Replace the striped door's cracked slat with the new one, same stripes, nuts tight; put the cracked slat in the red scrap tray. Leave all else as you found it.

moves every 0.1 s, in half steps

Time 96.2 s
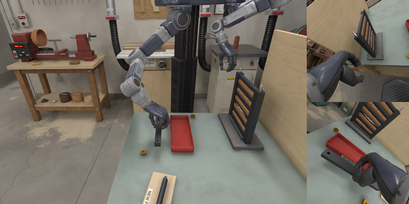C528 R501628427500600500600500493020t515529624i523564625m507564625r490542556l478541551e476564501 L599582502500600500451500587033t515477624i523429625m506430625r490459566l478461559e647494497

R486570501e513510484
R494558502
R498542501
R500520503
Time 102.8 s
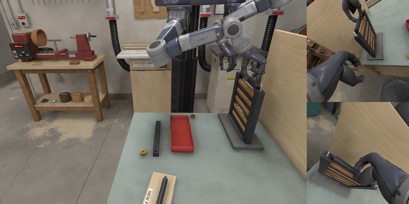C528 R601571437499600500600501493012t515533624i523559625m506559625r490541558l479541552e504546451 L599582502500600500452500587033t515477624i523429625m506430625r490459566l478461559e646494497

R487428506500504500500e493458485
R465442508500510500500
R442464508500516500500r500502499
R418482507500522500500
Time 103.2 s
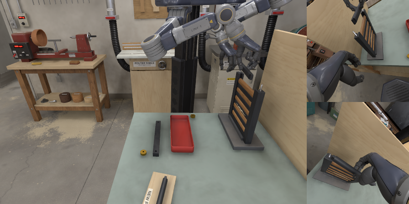C528 R592560438500600500599500484012t515533624i523560625m506559625r490543556l478542551e498540451 L600582502500600500452499587033t515477624i523429625m506430625r490459566l478461559e646494497

R404494503500528500500e426512555
R415512487500532500500e436518557
R435532470501532502500e455524549
R461554452501530502500e478530536
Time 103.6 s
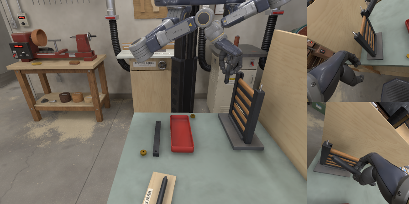C528 R576563434500600500593500463012t515533624i523560625m506559625r490543556l478542551e484544463 L599582502500600500452500587033t515477624i523429625m506430625r490459566l478461559e646494497

R481570435500530500500e496532524
R492578429498530501500
R493578428498530501500
R496578428500530500500
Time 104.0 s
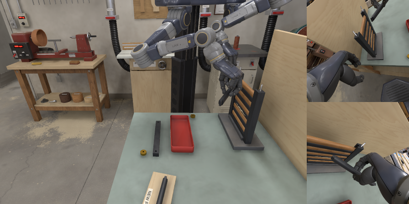C528 R572582417500600501581501441012t515533624i523560625m506559625r490543556l478542551e485552467 L600582502500600500451500587033t515477624i523429625m506430625r490459566l478461559e646494497

R496580428500530500500
R498580427498530501500
R498578427497530500500e531522490
R498578427497528500500
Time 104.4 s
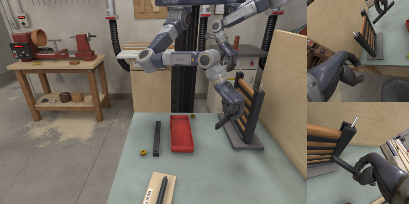C528 R571600401500600501565501424012t515533624i523560625m506559625r490543556l478542551e491558467 L599582502500600500452500587033t515477624i523429625m506430625r490459566l478461559e646494497

R498578427497528500500
R497580433498528501500
R498580440498526501500
R501580453497520500500e541514487
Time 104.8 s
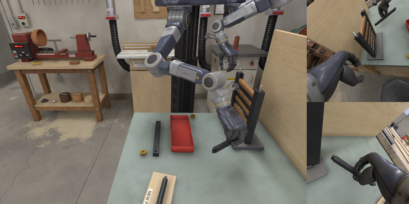C528 R570618386499600501550502413012t515533624i523560625m506559625r490543556l478542551e501563464 L599582502500600500452500587033t515477624i523429625m506430625r490459566l478461559e646494497

R501580466497514500500e537512491
R499578480497508500500e535514495
R501572489497504500500
R502558496
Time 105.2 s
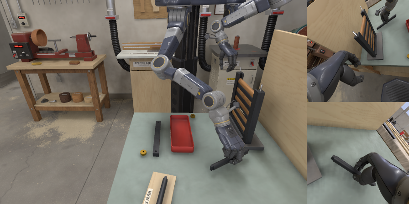C528 R570635382499600501545501411012t515533624i523560625m506559625r490543556l478542551e508565463 L599582502500600500452500587033t515477624i523429625m506430625r490459566l478461559e646494497

R503544500
R501522502500502500500
Rt501520493i499492498
hold
hold
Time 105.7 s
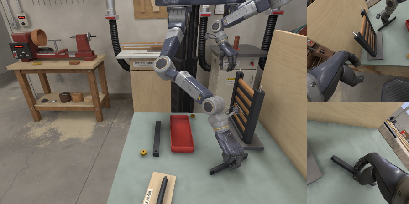C528 R570640381499600500544501410012t515533624i524560625m506559625r490543556l478542551e511567463 L599582502500600500452500587033t515477624i523429625m506430625r490459566l478461559e646494497

Rt500510497i499496499m500494498
R501498504t501500500i500500499m500499500
Rt500499500i500502500m500501500
R501496504t500498500i500503500m500503500
R500478503t500497500i500504500m500504500
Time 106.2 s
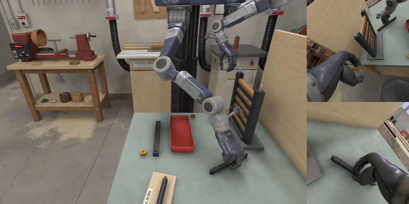C528 R570639382499600501544501410016t515530625i524562625m507561626r490543556l478542551e510567463 L599582502500600500451499587033t515477624i523429625m506430625r490459566l478461559e646494497

R501454502t500493500i500508500m500509500r500499502l500499501
R502426506499498498500t500491500i500509500m500510500r500496503l500499504
R501406514499494498500r500499505l500499503e465476495
R501396530500490500500r500499503l501499505e459472497
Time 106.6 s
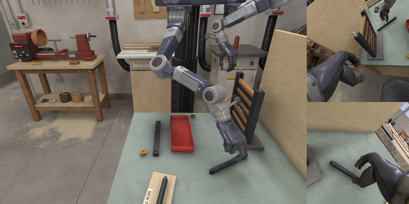C528 R570625383500600500546500411034t515522625i524571625m507571626r490540559l478540554e505564463 L599582502500600500452500587033t515477624i523429625m506430625r490459566l478461559e646494497

R504400546501484502500t500499500r500501505l501499504e458478503
R506412565501476502500l500500503e458484511
R506422580500470500500r500501503l500500502e455486518
R508428589500468500500r500500502e458486521
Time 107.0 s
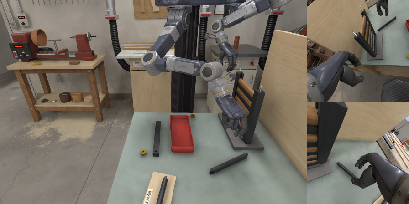C528 R571606395500600500560500420036t515521625i524572625m507572626r490541564l478540558e495561466 L599582502500600500452499587033t515477624i523429625m506430625r490459566l478461559e646494497

R507430592501466502500e463484517
R507432592503466500500l501499501e467482514
R509432591502466499500r500499501e470480511
R509432591500466500500e472476507
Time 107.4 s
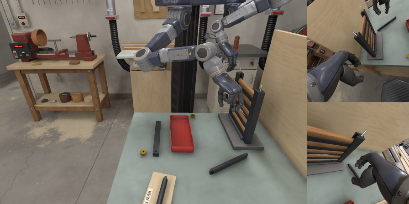C528 R572591415500600499578500437036t515521625i524572625m507572626r490541565l479539559e487557470 L599582502500600500452499587033t515477624i523429625m506430625r490459566l478461559e646494497

R509432591501466502500
R518436586503464500500
R534442578502462499500
R559456560502460499500
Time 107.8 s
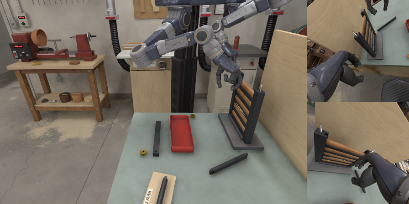C528 R576577433500600499591500460036t515521625i524572625m507572626r490540566l479539560e484552469 L599582502500600500452500587033t515477624i523429625m506430625r490459566l478461559e646494497

R578472540501462502500
R592490518501464502500e566476432
R596500505502468499500e572480439
R577504500500476497500
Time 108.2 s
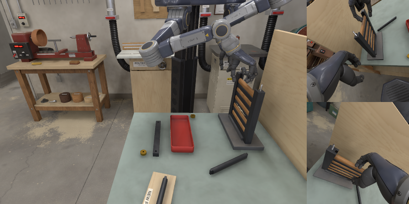C528 R595574437499600500599501486036t515521625i524572625m507572626r490540566l479539560e498547455 L600582502500600500451500587033t515477624i523429625m506430625r490459566l478461559e646494497

R550502501499486498500
R522500502499494498500
hold
R500498503500500500500
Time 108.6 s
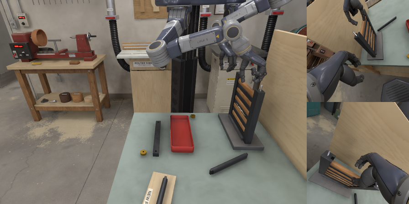C528 R601575437500600500600500493036t515521625i524572625m507572626r490540566l479539560e503547452 L599582502500600500452500587033t515477624i523429625m506430625r490459566l478461559e646494496

hold
R501502502t500505500i500496500m500495500
R501516502t500506500m500494500
R498530501t500506500i500495500m500494500
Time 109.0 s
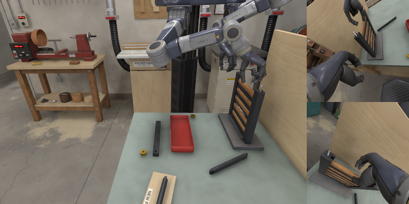C528 R601576437499600500600501493029t515525625i524569625m507569626r490540566l479539560e503547452 L599582502500600500452499587033t515477624i523429625m506430625r490459566l478461559e646494497

R498536501t500505499i500495500m500494499
R500532503t500505500i500495500m500494500
R500518503t500505500i500495500m500494500
Ri500495500m500495500
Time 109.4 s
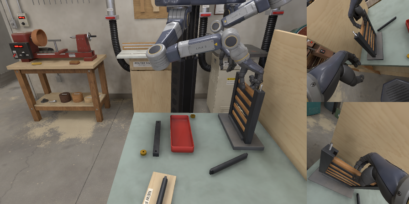C528 R601583437500600500600500493017t515530625i524563625m507561626r490540566l479539560e503551454 L599582502500600500451500587033t515477624i523429625m506430625r490459566l478461559e646494497

Rt500505500i500495500m500494500
Rt500500499i500495500m500499499
Rt500505499i500499500m499497499
Rt501513496i499496498m499494497r500500498l500501498
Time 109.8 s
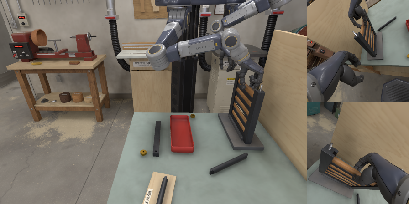C528 R601583437500600500600500493015t515530625i524560626m507560626r490540566l479539560e503551454 L599582502500600500451500587033t515477624i523429625m506430625r490459566l478461559e646494497

Rt502520494i498493497m499490496r500500497l500500497
Rt502521493i498491497m499489495l501500497
Ri499490497r500500497l501501497
Rm499488495r500500497l501501497
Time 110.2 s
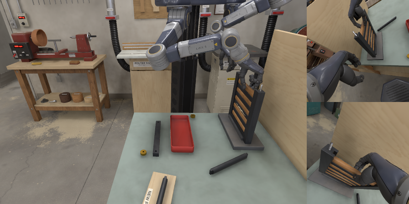C528 R601583437500600500600500493012t515533624i523560625m506560626r490540562l479539556e503551454 L599582502500600500452500587033t515477624i523429625m506430625r490459566l478461559e646494497

R500496503
R501478504m500489495r500500497l500500498
R501456504e503474485
R500430503r500501497l500500498e504458476
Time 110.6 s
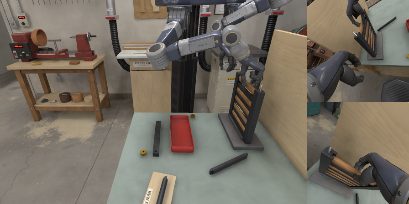C528 R601578437500600500600500493012t515532624i524559625m506559626r490540559l479540553e503548453 L599582502500600500451500587033t515477624i523429625m506430625r490459566l478461559e646494497

R498410501e509450472
R493408498e507450477
R487420493500504500500r499501499l500501499e500456484
R473452483500510500500e487474497
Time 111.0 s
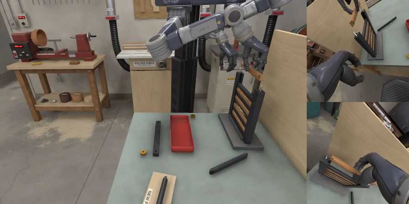C528 R600560436500600500600500491012t515532624i524559625m507559626r490541557l479540552e504538448 L599582502500600500452500587033t515477624i523429625m506430625r490459566l478461559e646494496

R462484472500514500500e475496510
R449520462500518500500r500501499l500501499e463518525
R439548457500520500500e455534536
R437564453500522500500e456540544
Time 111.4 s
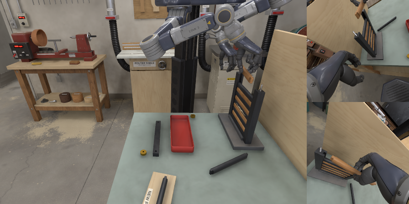C528 R589563427500600500598500479012t515532624i524559625m507559626r490542556l478542551e495541453 L599582502500600500452500587033t515477624i523429625m506430625r490459566l478461559e646494497

R437568453498522501500e462542546
R437568453498522501500e467540545
R437568453500522500500e471538544
R435568452500524500500e477534542
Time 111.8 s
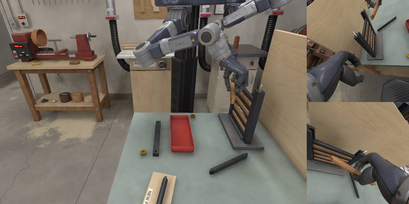C528 R575578416500600500593500462012t515532624i524559625m507559626r490542556l478542551e488550463 L599582502500600500452500587033t515477624i523429625m506430625r490459566l478461559e646494497

R435568455498524501500e483530539
R435566455498522501500
R435566452500522500500
R435568452500522500500
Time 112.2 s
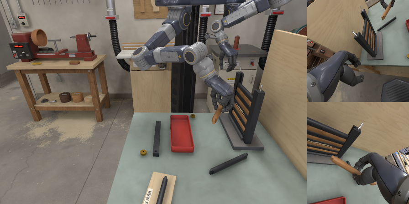C528 R560593405500600501585500447012t515532624i524559625m507559626r490542556l478542551e485557472 L599582502500600500452500587033t515477624i523429625m506430625r490459566l478461559e646494497

R437568453498522501500
R437566453498522501500e503516516
R438566455498522501500e503512510
R445570460498520501500e511516507
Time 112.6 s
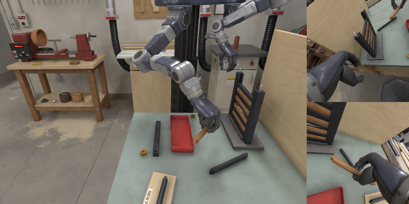C528 R546609394500600501575501433012t515532624i524559625m507559626r490542556l478542551e485561476 L599582502500600500451500587033t515477624i523429625m506430625r490459566l478461559e646494497

R452574466498518501500e517520505
R464574475498514501500e518520501
R476574483500510500500e522520498
R485574491e524518498
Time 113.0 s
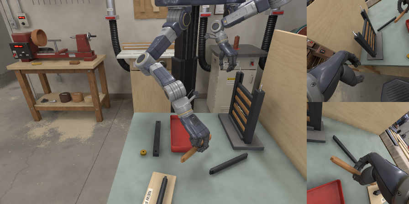C528 R538626388500600501567501426012t515532624i524559625m507559626r490542556l478542551e489565476 L599582502500600500452500587033t515477624i523429625m506430625r490459566l478461559e646494497

R492568496497502500500i497490496r500501500e523516497
R496556498498502501500
R498542501
R500520503
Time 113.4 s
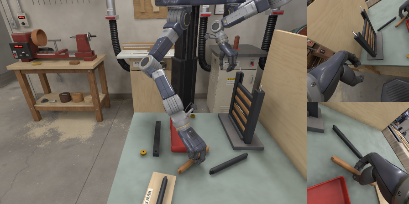C528 R536639387499600501566501425012t515532624i523559625m507559626r490543556l478542551e494568476 L599582502500600500451500587033t515477624i523429625m506430625r490459566l478461559e646494497

hold
hold
hold
Rt502516495i499493498m499492497
R501498502t501505499i500498499m500497499
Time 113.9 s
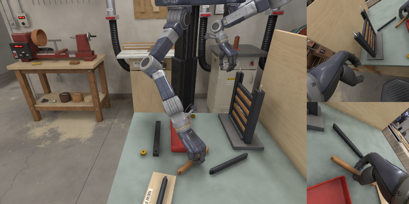C528 R536640387499600500566501425012t515532625i523559625m506559626r490543556l478542551e494569476 L599582502500600500452500587033t515477624i523429625m506430625r490459566l478461559e646494497

Rt500499500i500501500m500501500
R503494503t500498500i500502500m500502500
R501478504t500497500i500503500m500503500
R500458503t500497500i500504500m500504500
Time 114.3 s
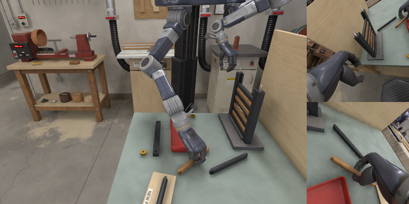C528 R537638387499600501566501425017t515529625i523561625m506561626r490543556l478542551e493568476 L599582502500600500451499587033t515477624i523429625m506430625r490459566l478461559e646494497

R504430505t500491500i500510500m500512500r500498503l500498504
R510408512499496498500i500509500l500499503
R520400525499492498500t500495499i501507500m500507499r500498507l501498506e468474502
R533406538500488500500r500500504e470472501
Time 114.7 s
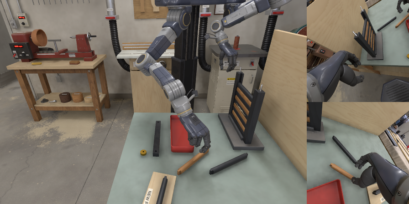C528 R539620389500600500568500427035t515521625i523571625m506572626r490541560l478540554e487565477 L599582502500600500452500587033t515477624i523429625m506430625r490459566l478461559e646494497

R548420554501482502500r500500503l500500503
R557432564500478500500r500500502l500500502
R564442569500476500500r500500502
R565446571502474499500r500500502e493490495
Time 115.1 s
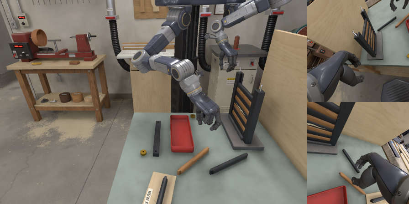C528 R550605402499600499578500438036t515521624i524572625m506572625r490541564l478539558e484562479 L599582502500600500452499587033t515477624i523429625m506430625r490459566l478461559e646494497

R565446571502474499500r500500502l501500501e496486488
R565446571500474500500e499486483
R566448572500474500500r500499501e504486479
R565448571502476499500e509484472
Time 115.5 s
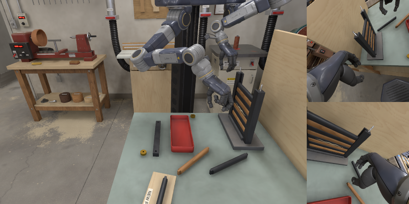C528 R564593417499600499589500455036t515521624i524572625m506572625r490541566l479539559e483559476 L599582502500600500452500587033t515477624i523429625m506430625r490459566l478461559e646494497

R565446571502476499500e514482466
R569448570500474500500e520480458
R579456562500472500500e534480447
R587464553502472499500e551478439
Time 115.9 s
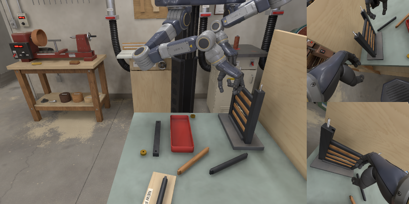C528 R580583432500600499596500473036t515521624i524572625m506572625r490540566l479539559e488555467 L599582502500600500451500587033t515477624i523429625m506430625r490459566l478461559e646494497

R593478538502474499500e562480437
R590490522500476500500
R573498511500482500500
R549500504500488500500
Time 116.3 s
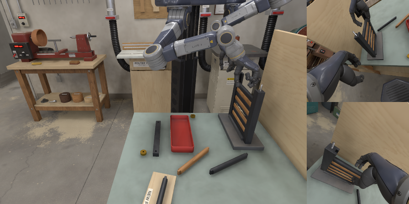C528 R598580437499600500600501490036t515521624i524572625m506572625r490540566l479539559e501551455 L600582502500600500451500587033t515477624i523429625m506430625r490459566l478461559e646494497

R522500502
R505498503499498498500
hold
hold
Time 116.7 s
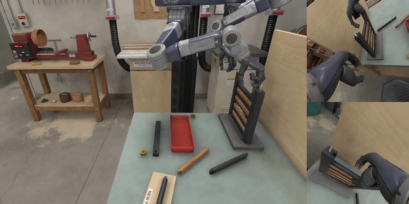C528 R601580437499600500600501493036t515521624i524572625m506572625r490540566l479539559e503551454 L599582502500600500452500587033t515477624i523429625m506430625r490459566l478461559e646494497

R501516502t500503500i500496500m500496500
R501534502t500504500i500495500
R501538502i500495500m500496500
R500532503t500503500i500495500m500496500
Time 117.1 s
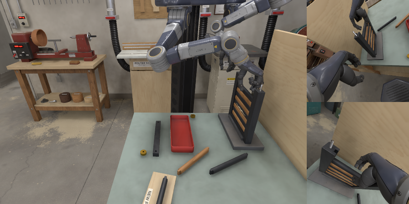C528 R601586437499600500600501493028t515525624i524568625m506569625r490540566l479539559e503554456 L599582502500600500452499587033t515477624i523429625m506430625r490459566l478461559e646494497

R501518504t500503500i500495500m500496500
Ri500495500m500496500
Rt500503500i500495500m500496500
Rt500503500i500495500m500496500
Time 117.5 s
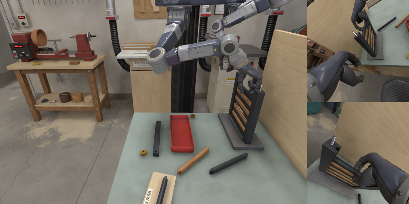C528 R601588437500600500600500493020t515528624i524562625m506564625r490540566l479539559e503556457 L599582502500600500452500587033t515477624i523429625m506430625r490459566l478461559e646494497

Rt500503500i500495500m500496500
Rt500503500m500495500
Rt500504500i500500499m500495500
Rt500499500m500498500
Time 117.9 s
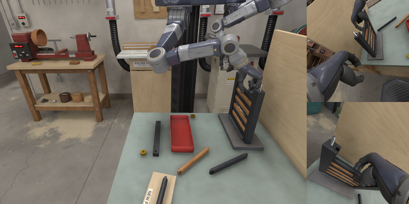C528 R601588437500600500600500493014t515530624i524559626m507559626r490540566l479539559e503555457 L599582502500600500451500587033t515477624i523429625m506430625r490459566l478461559e646494497

Rt500507498i499494498m500498498r500500499
Rt501514496i498490498m499494497r500500497l500500498
Rt502520494i498488497m499491496
Rm499491496r500500497l501500497
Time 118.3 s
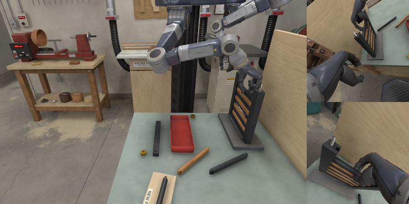C528 R601588437500600500600500493012t515531624i524558626m506559625r490540564l479539558e503555457 L599582502500600500451500587033t515477624i523429625m506430625r490459566l478461559e646494497

Rt502519494i498488496r500500497
R497498503r500500497l501500498
Rm500491496r500500497l500500498
Rr500500497l500500498
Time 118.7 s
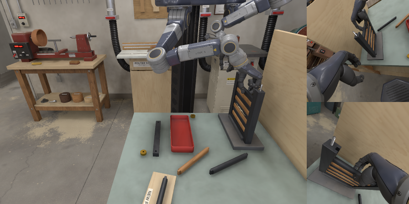C528 R601588437500600500600500493012t515532624i525558626m506559625r491540560l479539555e503556457 L600582502500600500451499587033t515477624i523429625m506430625r490459566l478461559e646494497

hold
Rr500501498l500501498
R498488504
R498468504e502478486
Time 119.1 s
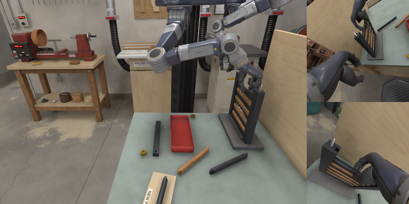C528 R601587437500600500600500493012t516532624i525558626m507559625r491541558l479540552e503555457 L600582502500600500452500587033t515477624i523429625m506430625r490459566l478461559e646494497

R500440503r499501499l500501499e502464478
R500414503e507454471
R494402505e505450471
R487408506r500501499l500501499e501452476
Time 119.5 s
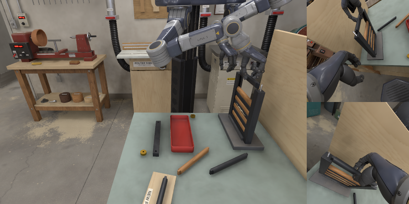C528 R600569437500600500600500493012t516532624i525558626m507559625r490541557l478541552e504546451 L600582502500600500452499587033t515477624i523429625m506430625r490459566l478461559e646494496

R469426510500504500500e485464491
R446450516500510500500e463482512
R430480518500512500500e444504532
R425508519500514500500e438522547
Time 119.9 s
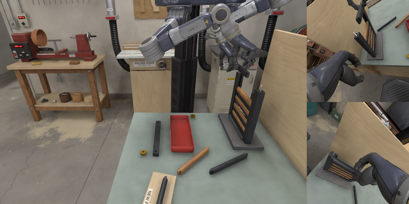C528 R588561440500600499599500486012t515532624i525558626m507559625r490542556l478542551e496542454 L599582502500600500452500587033t515477624i523429625m506430625r490459566l478461559e646494497

R433542516501516502500e442540559
R447574514501516502500e451556570
R458592511500516500500
R460598511500516500500
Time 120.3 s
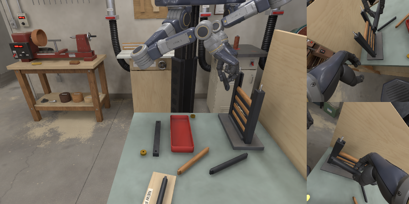C528 R576578442500600500596500473012t515532624i525558626m507559625r490542556l478542551e485554469 L599582502500600500451499587033t515477624i523429625m506430625r490459566l478461559e646494497

R462598513500514500500e476558591
R462598513498516501500e482548592
R460598511498516501500e486542594
R460598511500516500500e492534592
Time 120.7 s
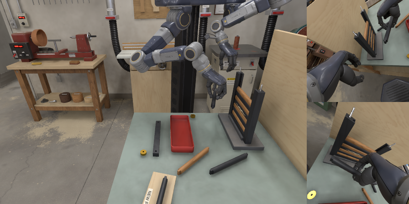C528 R568600444500600500593500462012t515532624i525558626m507559625r490542556l478542551e480566491 L599582502500600500452500587033t515477624i523429625m506430625r490459566l478461559e646494497

R463598512501514502500e492520579
R469596510500512503500e481492546
R475592507498510501500e468468511
R481586505500508500500e466458484
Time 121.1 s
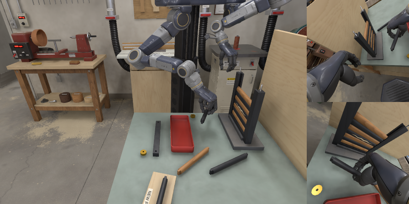C528 R561621446499600500589501454012t515532624i525558626m507559625r490542556l478542551e476565502 L599582502500600500451500587033t515477624i523429625m506430625r490459566l478461559e647494497

R487580506500506500500e478464469
R493576503e490474465
R495566504500502500500e500488472
R500550503e507502487
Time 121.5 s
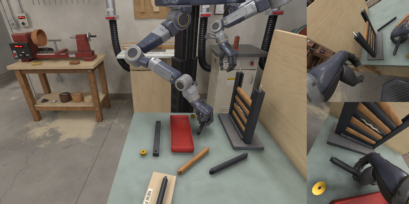C528 R560637446499600501588501452012t515532624i525558626m507559625r490542556l478542551e473559495 L599582502500600500451500587033t515477624i523429625m506430625r490459566l478461559e647494497

R500532503e507508497
Re504506499
R503500503
hold
